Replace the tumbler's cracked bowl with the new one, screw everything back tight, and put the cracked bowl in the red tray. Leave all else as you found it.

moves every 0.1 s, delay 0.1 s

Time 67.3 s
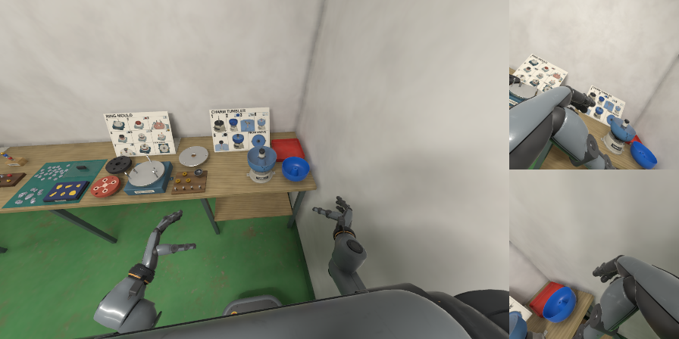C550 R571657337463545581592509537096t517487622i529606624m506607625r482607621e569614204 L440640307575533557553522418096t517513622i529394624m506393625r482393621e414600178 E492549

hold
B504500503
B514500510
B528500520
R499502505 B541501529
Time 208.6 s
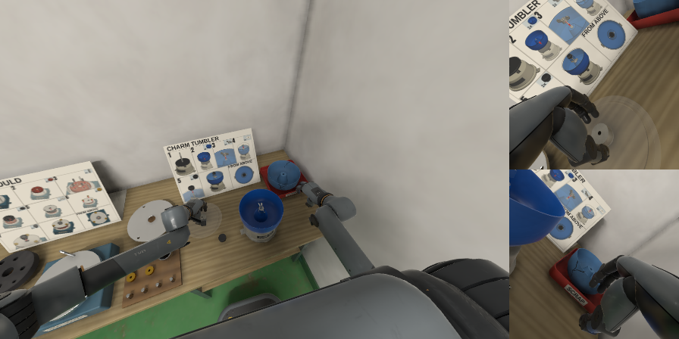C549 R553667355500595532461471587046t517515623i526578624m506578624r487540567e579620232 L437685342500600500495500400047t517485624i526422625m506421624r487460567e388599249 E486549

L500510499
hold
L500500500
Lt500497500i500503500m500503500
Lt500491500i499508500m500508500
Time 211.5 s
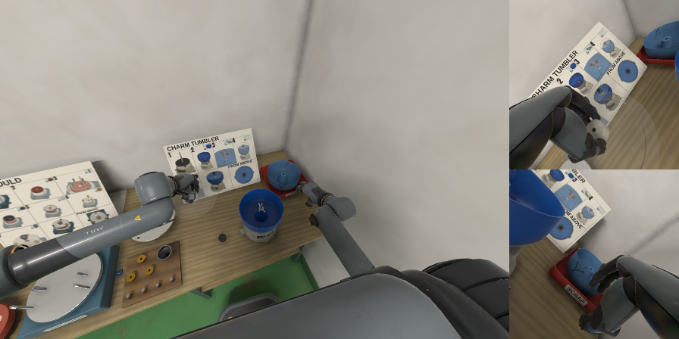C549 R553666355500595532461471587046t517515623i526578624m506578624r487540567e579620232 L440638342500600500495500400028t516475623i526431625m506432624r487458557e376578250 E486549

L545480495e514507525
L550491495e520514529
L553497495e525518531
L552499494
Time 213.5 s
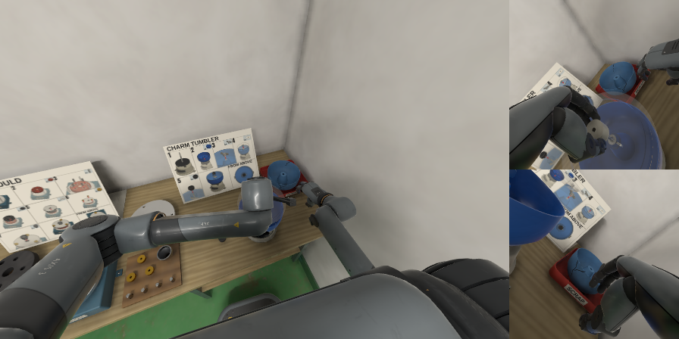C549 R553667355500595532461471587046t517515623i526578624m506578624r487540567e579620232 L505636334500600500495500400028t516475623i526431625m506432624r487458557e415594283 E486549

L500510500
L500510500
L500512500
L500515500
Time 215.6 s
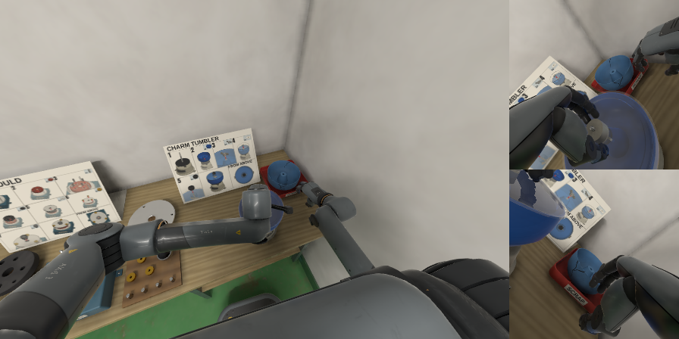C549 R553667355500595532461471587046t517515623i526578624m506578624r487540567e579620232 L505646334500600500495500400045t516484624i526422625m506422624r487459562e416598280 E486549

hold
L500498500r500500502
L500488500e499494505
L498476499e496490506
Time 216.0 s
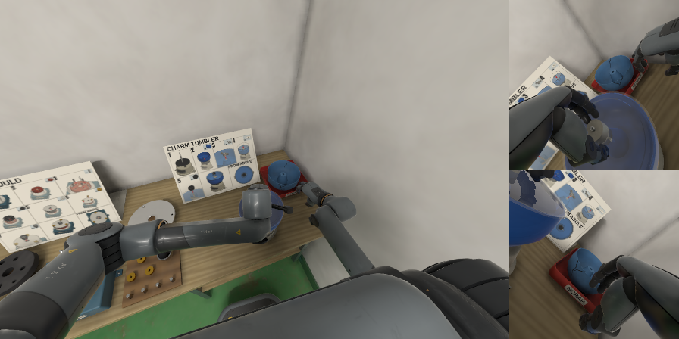C549 R553667355500595532461471587046t517515623i526578624m506578624r487540567e579620232 L505645334500600500495500400046t516484624i526422625m506422624r487460566e416598280 E486549

L491470497504500499500
L482473493508500498500
L469482488512500496500
L460491484514500495500
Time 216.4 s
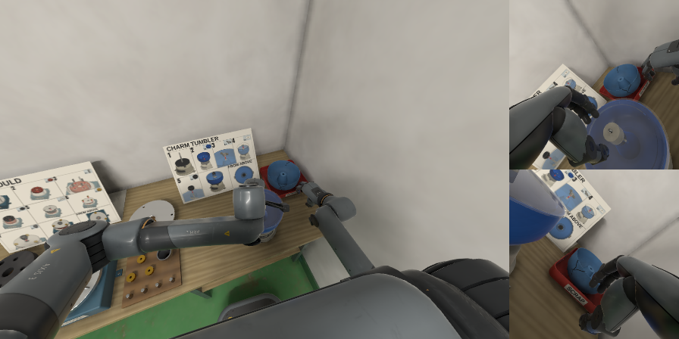C549 R553667355500595532461471587046t517515623i526578624m506578624r487540567e579620232 L499634332503600508495508400046t516485624i526422625m506422624r487460566e410594280 E486549

L454497481511500496500e451493460
L453499481506500498500e453485461
L453501483498500500500e460478466
L456505485490500503500
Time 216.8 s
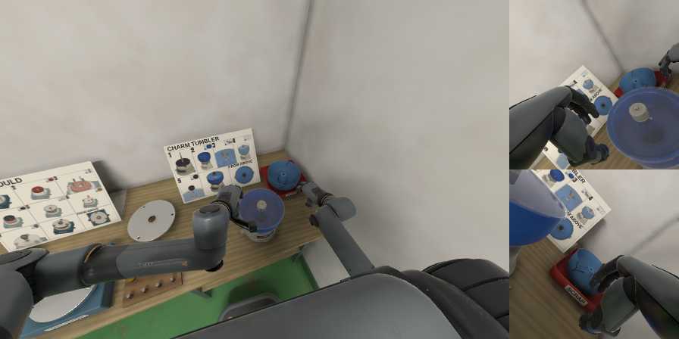C549 R553667355500595532461471587046t517515623i526578624m506578624r487540567e580620233 L481632326508597521495522402046t516485624i526422625m506422624r487460566e391591265 E486549

L460513488486500505500
L465523489486500506500
L476536493490500504500
L488545496495500502500e502509494
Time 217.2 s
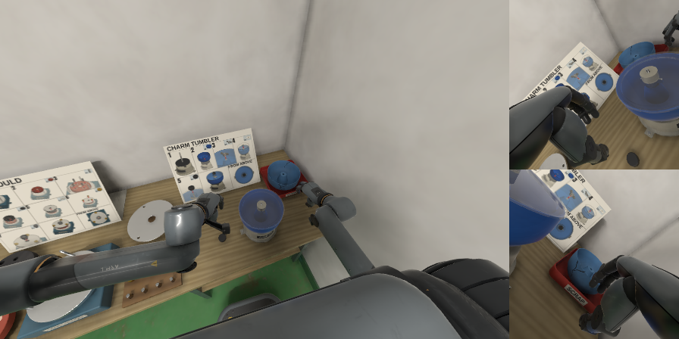C549 R553667355500595532461471587046t517515623i526578624m506578624r487540567e579620232 L464640320501600503494504400046t516485624i526422625m506422624r487460566e380583255 E486549

L496550498498500501500e507516497
L500550500e510520497
L500550500e511522496
L500547499e511521496
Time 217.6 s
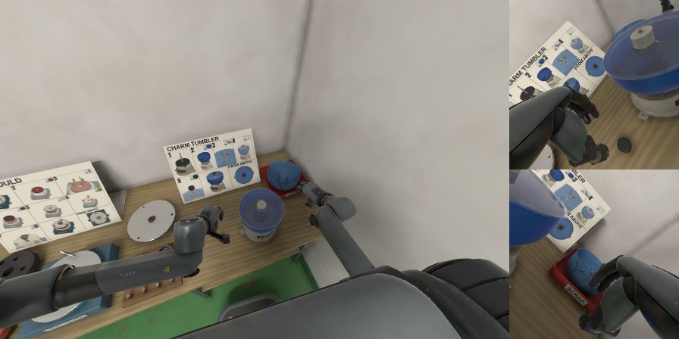C549 R553667355500595532461471587046t517515623i526578624m506578624r487540567e579620232 L462661319500600500494500400046t516485624i526422625m506422624r487460566e382589253 E486549

L500538499
L500527500
L500514500500500500500
hold
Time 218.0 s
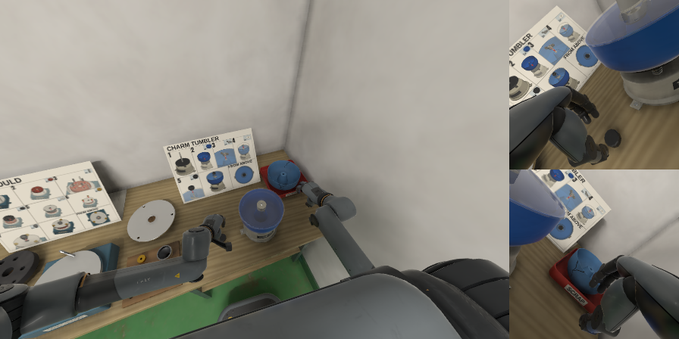C549 R553666355500595532461471587046t517515623i526578624m506578624r487540567e579620232 L462676319500600500494500400046t516485624i526422625m506422624r487460566e386596251 E486549

L500500500
hold
L500502500
L501510500
L502519501
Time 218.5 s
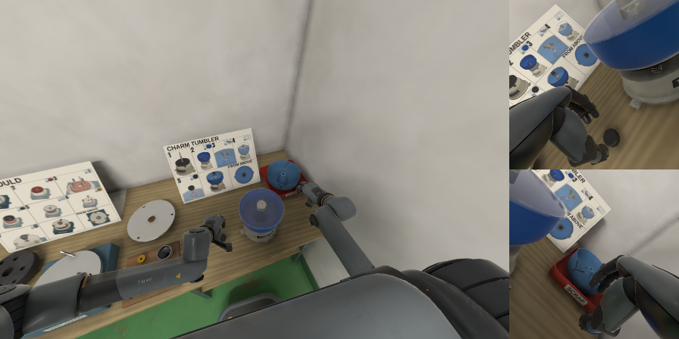C549 R553666355500595532461471587046t517515623i526578624m506578624r487540567e579620232 L462676319500600500494500400046t516485624i526422625m506422624r487460566e387597251 E486549

L502522501
L501521501e508508501
L501520500e507507501
L500517500e506506500
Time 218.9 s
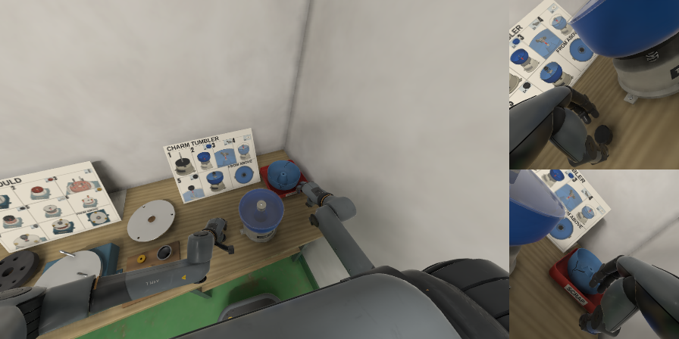C549 R553667355500595532461471587046t517515623i526578624m506578624r487540567e579620232 L463685320500600500494500400046t516485624i526422625m506422624r487460566e390601251 E486549

L500510499
hold
L500500500
Lt500497500i500503500m500503500
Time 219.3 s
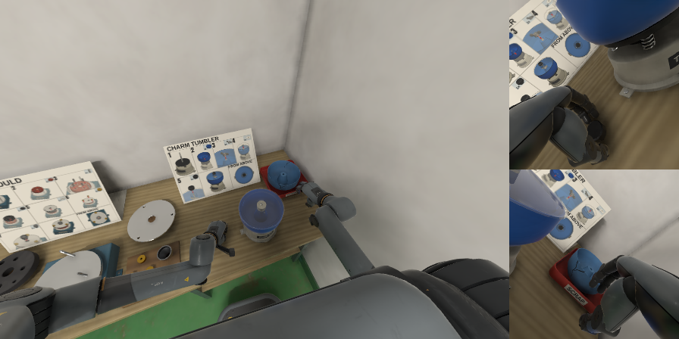C549 R553667355500595532461471587046t517515623i526578624m506578624r487540567e579620232 L463690320500600500494500400046t516485624i526422625m506422624r487460566e392603251 E486549

Lt500491500i499509500m500508500
Lt500488500i499513500m500512500
Lt500489500i499512500m500512500
Lt500495500i500504500m500505500
Lt501498499i500503499m500500499
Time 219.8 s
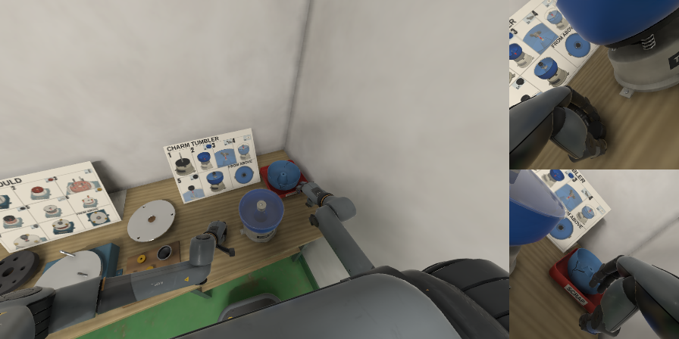C549 R553667355500595532461471587046t517515623i526578624m506578624r487540567e579620232 L463690320500600500494500400028t516477624i525432626m506432625r487460566e392603251 E486549

Lt502492497i500505498m500502498r500500498
Lt502487497i499507498m500504498r500500497
Lt501486497i499508498m500505498
Lr500500497
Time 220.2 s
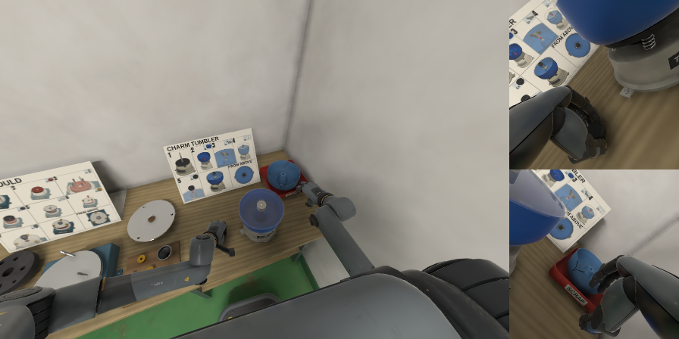C549 R553667355500595532461471587046t517515623i526578624m506578624r487540567e579620232 L463690320500600500494500400027t517476623i525432625m506433624r487460565e392603251 E486549

Lr500500497
hold
Lm500505499r500500497
L500498500
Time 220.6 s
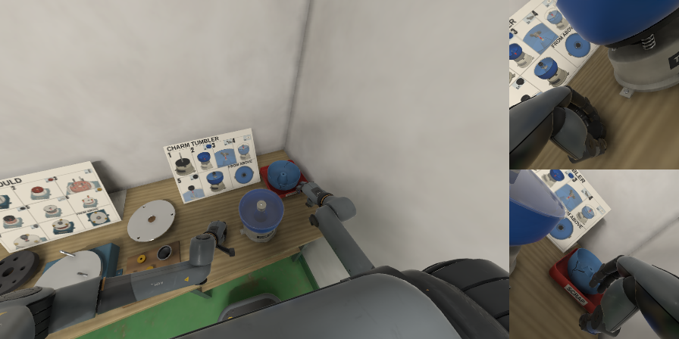C549 R553667355500595532461471587046t517515623i526578624m506578624r487540567e579620232 L463690320500600500494500400027t516476623i525432625m506433624r487460561e392603251 E486549

L500487500
L500474500r500499498
L500461500
L500453500e485479505
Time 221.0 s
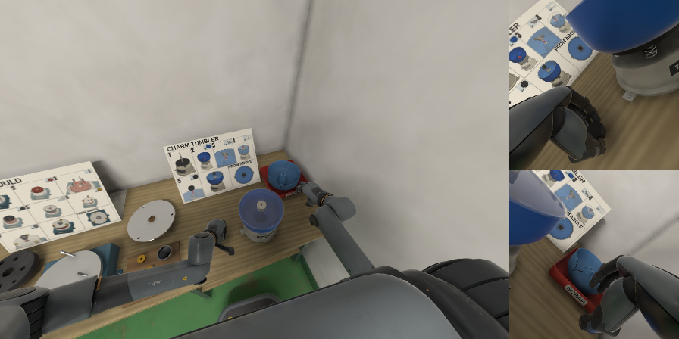C549 R553667355500595532461471587046t517515623i526578624m506578624r487540567e579620232 L463684320500600500494500400027t516476623i525432625m506433624r487459559e390601251 E486549

L500449500r500499499e485476506
L501447501e487477506
L501446501e488477505
L501447500e490478506
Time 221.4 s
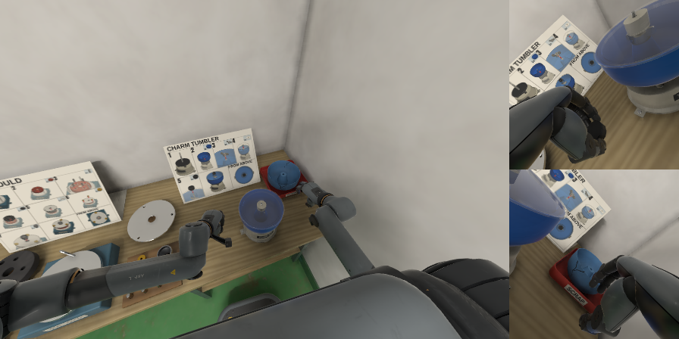C549 R553667355500595532461471587046t517515623i526578624m506578624r487540567e579620232 L463666320500600500494500400027t516476623i525432625m506433624r487458557e384591253 E486549

L503448501500499500500e493479509
L508450503500497500500
L519454507499494500500
L530462511499491500500
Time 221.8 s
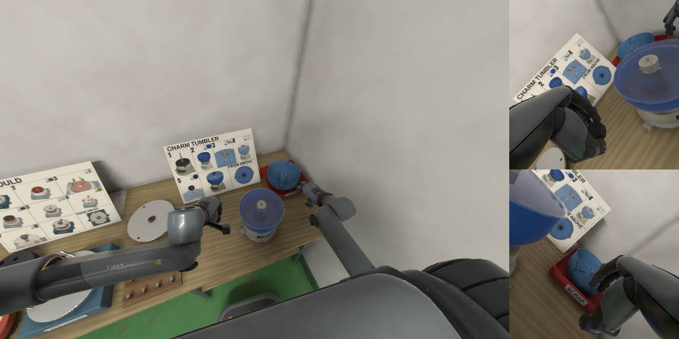C549 R553667355500595532461471587046t517515623i526578624m506578624r487540567e579620233 L464641320500600501496501400027t516476623i525432625m506433624r487458557e381583256 E486549

L541474515500488501500e538512547
L547487517500486501500e550515549
L550495518500485501500
L550499518500484500500
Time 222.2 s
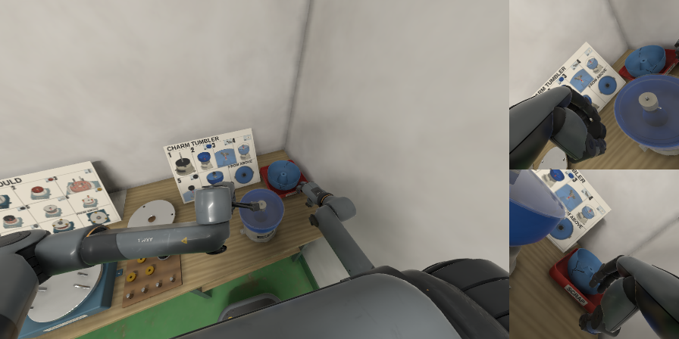C549 R553667355501595532461471587046t517515623i526578624m506578624r487540567e579620232 L480629325500600500513500401027t516476623i525432625m506433624r487458557e396587274 E486549

L549501516500485500500
L545502515501486500500e556506522
L531507510501490500500e538502513
L516512505500495500500
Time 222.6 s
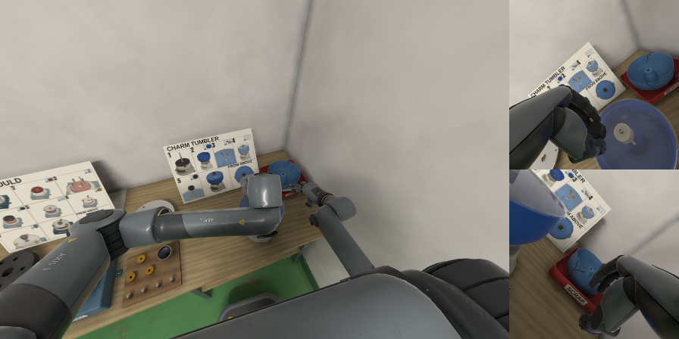C549 R553666355501595532461471587046t517515623i526578624m506578624r487540567e579620232 L501629333500600500535500406027t516476623i525432625m506433624r487458557e421592287 E486549

L504509502
hold
hold
L500500500
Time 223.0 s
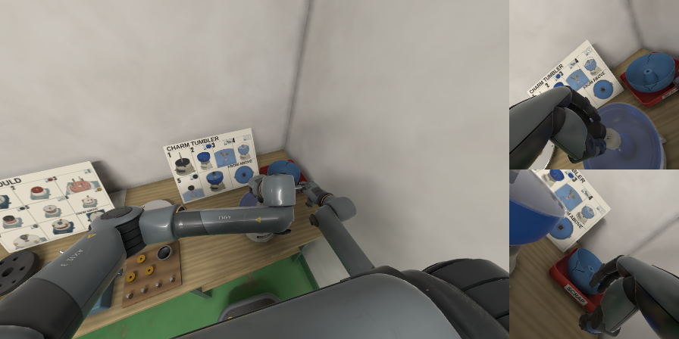C549 R553666355500595532461471587046t517515623i526578624m506578624r487540567e579620232 L505632334500600500539500408027t516476623i525432625m506433624r487458557e427593288 E486549

L501501500
L500507500
L499513501
L499514501
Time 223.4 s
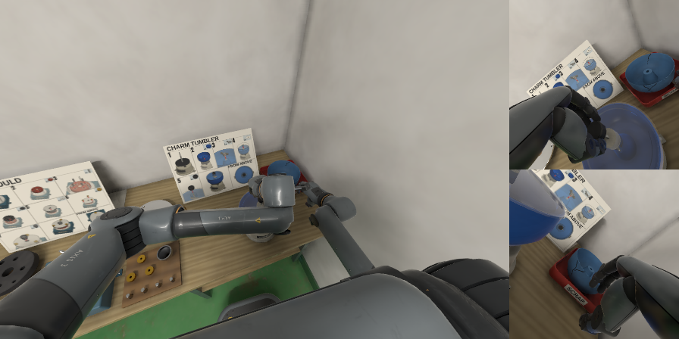C549 R553666355500595532461471587046t517515623i526578624m506578624r487540567e579620232 L505634334500600500539500408027t516476623i525432625m506433624r487458557e426593287 E486549

L499511500
L500509500
L500508500
L500504499501502500500
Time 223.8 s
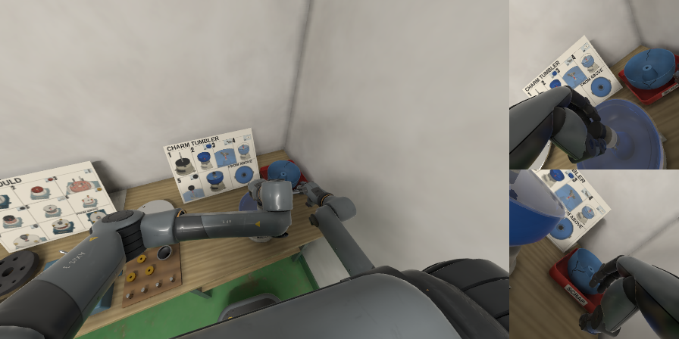C549 R553666355500595532461471587046t517515623i526578624m506578624r487540567e579620232 L505639335500600500539500408027t516476623i525432625m506433624r487458557e426595286 E486549

L500501499501508500500
L500501499500526500500e474486501
L499501500499545499500
L499501499499555499500
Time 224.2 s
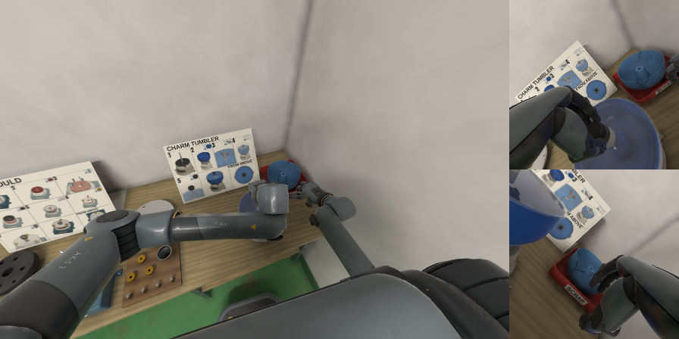C549 R553667355500595532461471587046t517515623i526578624m506578624r487540567e579620232 L505640334500600501523501403026t516475623i525432625m506433624r487458557e422593286 E486549

L499501499500557499500e459468497
L499501499500557499500
L499500499499556499500
L499500500499548499500
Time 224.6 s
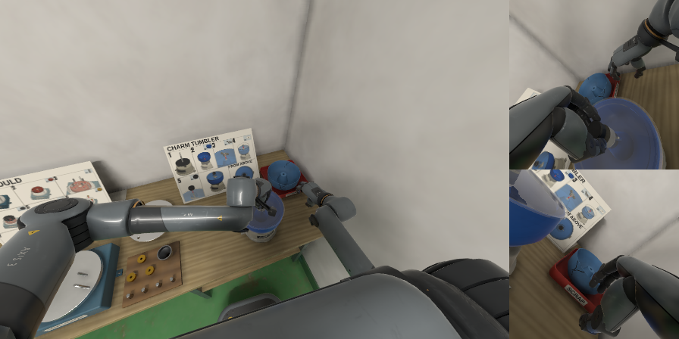C549 R553667355500595532461471587046t517515623i526578624m506578624r487540567e579620232 L505640334499600501453500412026t517475623i525432625m506433624r487458557e405580286 E486549

L499500500499540499500
L499500500500536499500e512455517
L499499501500534499500
L499499501500532500500e515486510
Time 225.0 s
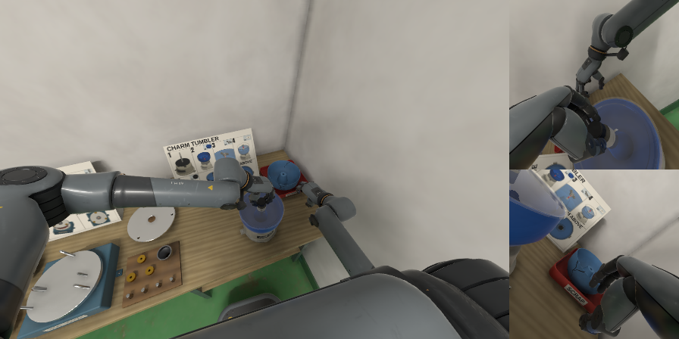C549 R553667355500595532461471587046t517515623i526578624m506578624r487540567e579620232 L504640334500600500406500466026t517475623i525432625m506433624r487458557e405561291 E486549

L499499501500532500500
L499499501500536500500
L499499501499544500500
L500499500499552500500
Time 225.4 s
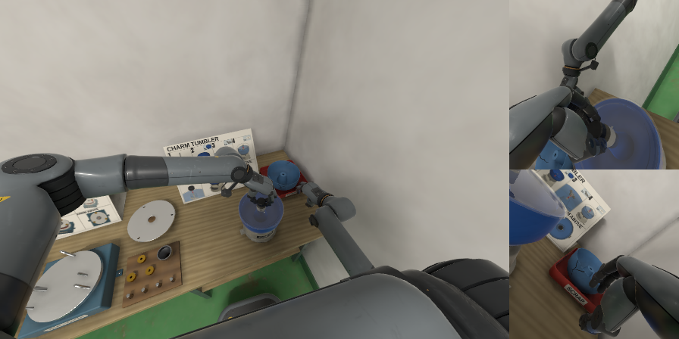C549 R553667355500595532461471587046t517515623i526578624m506578624r487540567e579620233 L504641334500600501401499515026t517475623i525432625m506433625r487458557e411562295 E486549

L500499500499555500500
L500499500500557500500e557505513
L500499500500557500500
L501499500500553500500t499489498i499510498m500506498r500499499
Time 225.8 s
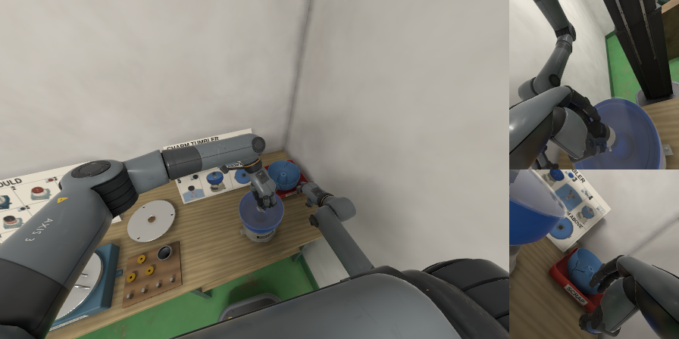C549 R553667355500595532461471587046t517515623i526578624m506578624r487540567e579620232 L504641334500600501441499580026t517475623i525432625m506433625r487458557e430568299 E486549

L501499500499539500500
L500498500500524501500e526495500
L500497500500511501500
L500496500
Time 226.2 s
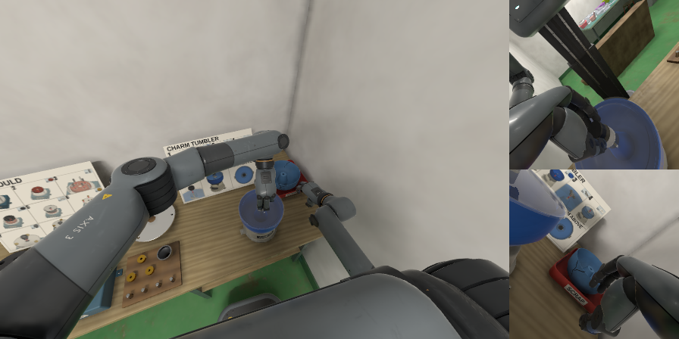C549 R553667355500595532461471587046t517515623i526578624m506578624r487540567e579620232 L504640335501600500494500600026t516475624i525432625m506433625r486457556e447568300 E486549

L500495500
L501495500
hold
hold
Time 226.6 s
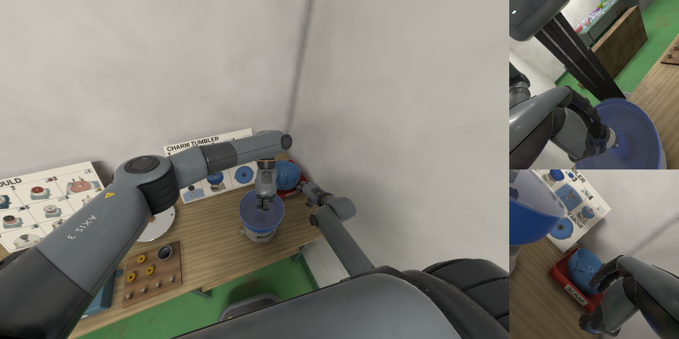C549 R553667355500595532461471587046t517515623i526578624m506578624r487540567e579620232 L504640334500600500497500600026t516475624i525433625m506433625r486457556e448567300 E486549

L501498502501498500500i500507498
L501500503500492500500t500495499i500503499m500502499
L500500503500474500500t500501500i500501500m500501500
L500500502500455500500t500502500i500501500m500499500e454501500
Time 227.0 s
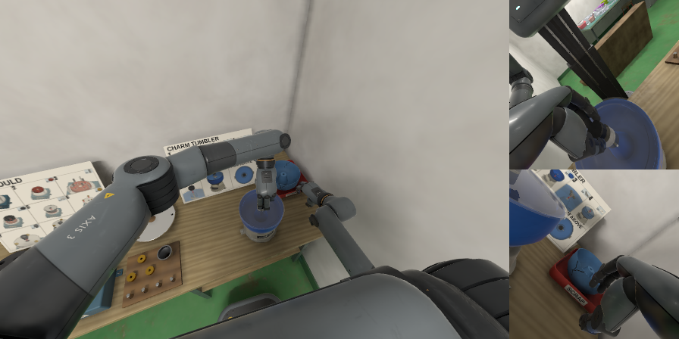C549 R553667355500595532461471587046t517515623i526578624m506578624r487540567e579620233 L504640335499600500488500599027t516475624i526431626m506431625r486457556e448568300 E486549

L499501501500445500500t500503500i500500499
L498501501500443500500t500503500i500500499m500498500e438497491
L498500500500442499500t500505500i500498500m500496500
L499500499500444499500i500496499m500494499r500502504e448485486
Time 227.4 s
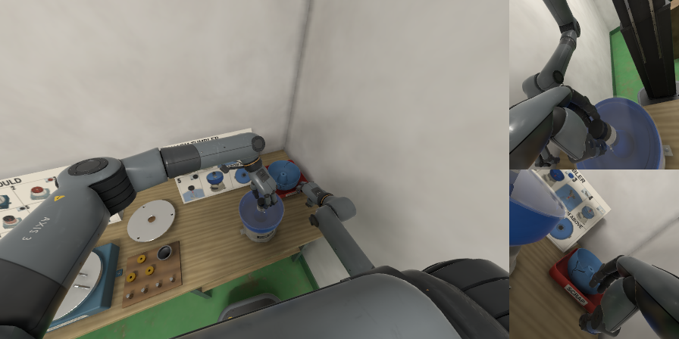C549 R553667355500595532461471587046t517515623i526578624m506578624r487540567e579620232 L504640335499600501421498562033t516478624i526427625m506429625r486457556e427567299 E486549

R500500500 L499500498500453499500t501503500m500496499r500503506e464476490
L500500498500463499500t501501500m500499500r500502507
R501500500 L501501499500467499500t501500500i500501500r500501506e488471497
R501500500 L500501499500469499500r500500504e491477497
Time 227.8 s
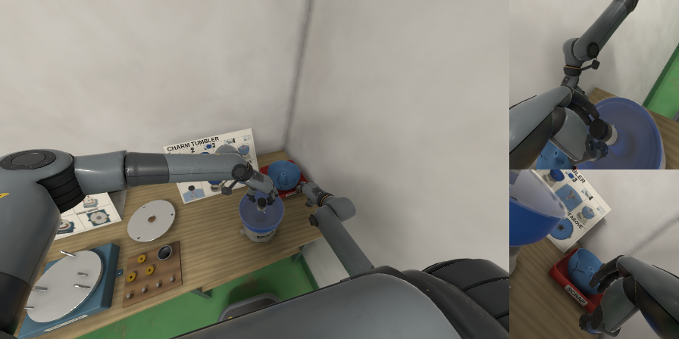C549 R553667355500595532461471587046t517515623i526578624m506578624r487540567e579620233 L504640335499600501400499501040t516481624i526424624m506425625r487460563e411559295 E486549

L500501498500470499500r500500503e487503493
L500501496499471499500
L500501497500471500500
L500502498500465500500
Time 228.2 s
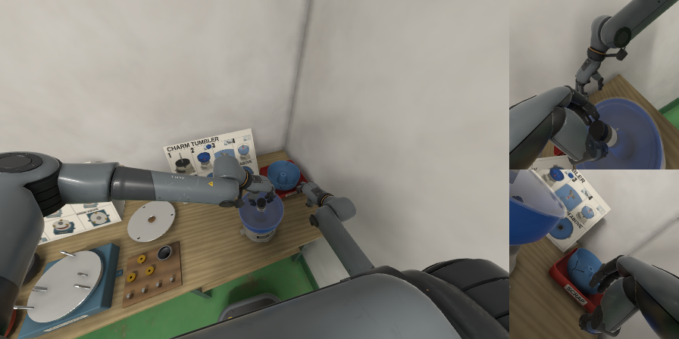C549 R553667355500595532461471587046t517515623i526578624m506578624r487540567e579620232 L504640335499600499409499459039t517481624i526426625m506426625r487460566e405558292 E486549

L501502500500454500500
L502501500501446500500e511547492
L502500499501444501500
L502500500501443501500
